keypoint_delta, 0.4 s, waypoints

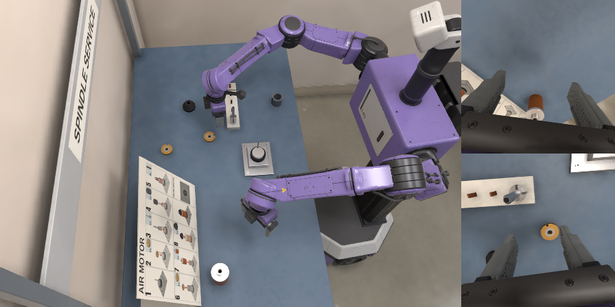R -46 1243 824, 1 100 0, 19 0 -98, 64. L 83 1160 393, -1 100 0, 67 0 -75, 94. Base. Camera 1354, 0 88 47, 100 0 0

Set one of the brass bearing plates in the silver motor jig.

R464573473497500499498499500 L500500500500500500500499500 B500500500
